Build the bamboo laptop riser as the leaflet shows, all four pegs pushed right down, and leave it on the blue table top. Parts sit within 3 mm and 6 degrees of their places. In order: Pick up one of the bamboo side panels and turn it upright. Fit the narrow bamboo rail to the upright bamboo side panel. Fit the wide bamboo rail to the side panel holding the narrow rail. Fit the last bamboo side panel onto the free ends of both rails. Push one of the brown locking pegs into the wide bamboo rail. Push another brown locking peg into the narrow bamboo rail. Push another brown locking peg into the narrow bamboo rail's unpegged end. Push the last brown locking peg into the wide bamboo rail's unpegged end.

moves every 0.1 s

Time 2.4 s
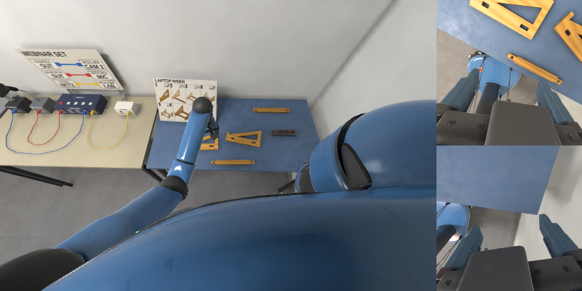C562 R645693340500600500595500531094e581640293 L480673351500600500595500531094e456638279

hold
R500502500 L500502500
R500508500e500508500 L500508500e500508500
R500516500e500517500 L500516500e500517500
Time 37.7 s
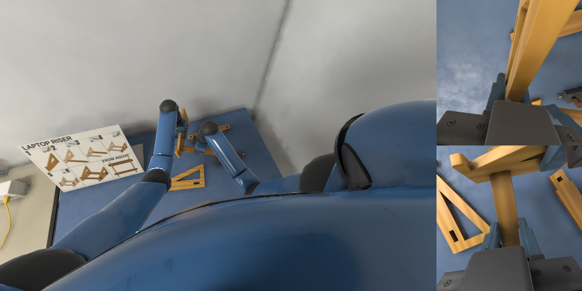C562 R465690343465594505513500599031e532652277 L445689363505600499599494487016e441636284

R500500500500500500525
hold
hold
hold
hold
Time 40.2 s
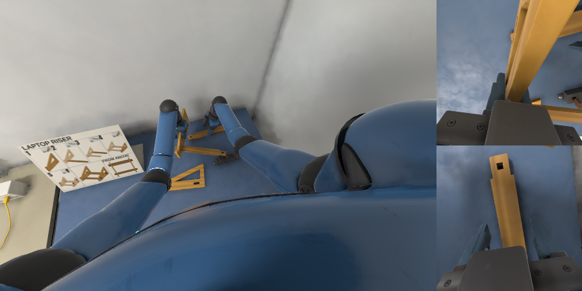C562 R476707384465593489469500595066e523634318 L445689363505600499599495487016e441636284

hold
hold
hold
hold
R499500500
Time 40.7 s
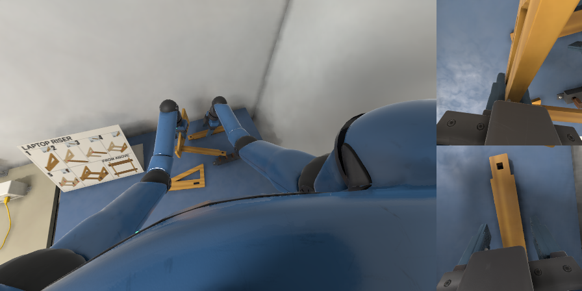C562 R476707384465593489469499595066e523634318 L445689363505600499599495487016e441636284

hold
hold
hold
R500503500
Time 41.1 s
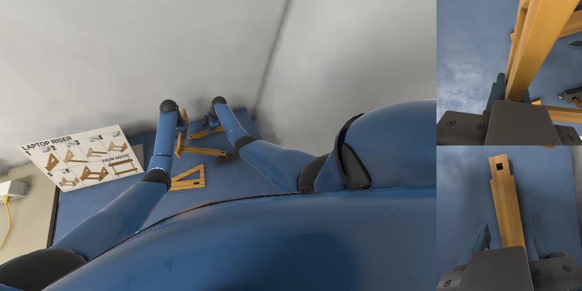C562 R476707384465593489469499595066e523634318 L445689363505600499599495487016e441636284

R500508500
R500511500
R500512500
R500510499
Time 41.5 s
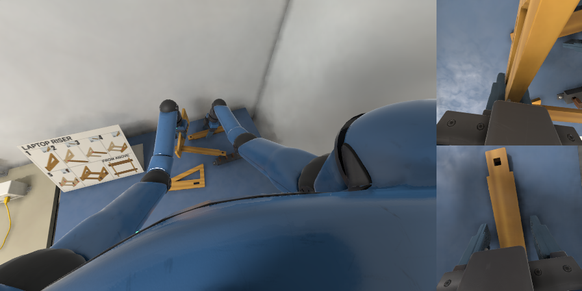C562 R475712384465593489469500595066e522632320 L445689363505600499599495487016e441636284

R500506499
R500502500500499499500
hold
R500500499500500500500
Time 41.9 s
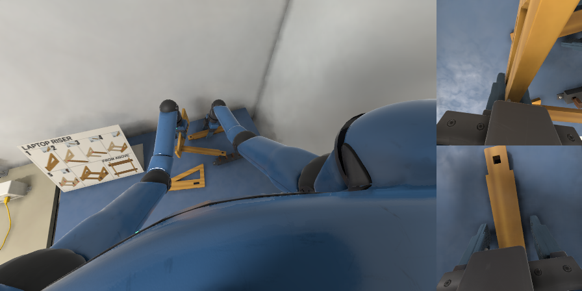C562 R475713385466593488468500595066e521631321 L445689363505600499599495487016e441636284

R500500499500501500460
R501500500500500500460
R501500499500500500460
hold
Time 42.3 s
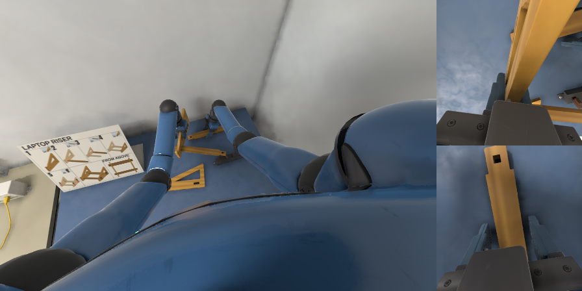C562 R476714384465593489469500595055e522631321 L445689363505600499599495487016e441636284

R500499500500500500460
R499499500500500500460
R499499500500500500490
R500500500500500500490
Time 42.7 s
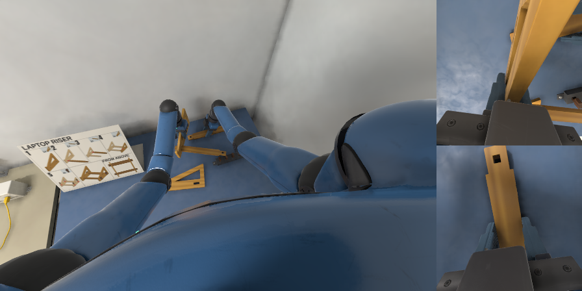C562 R475713384466593488469500595041e521631321 L445689363505600499599495487016e441636284

R501499500500500500490
hold
hold
R500500499
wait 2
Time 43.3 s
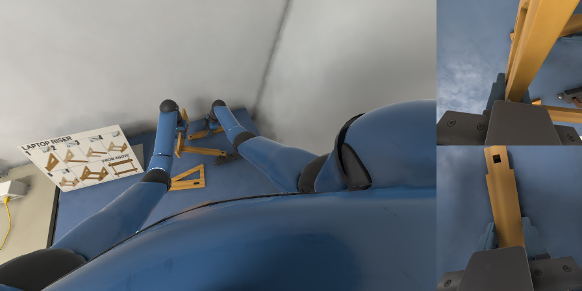C562 R476714384466593489469500595041e521631321 L445689363505600499599495487016e441636284

hold
R500495500
R501490500 L500499500500499500500
R504483501500501500500 L500499500501498500500
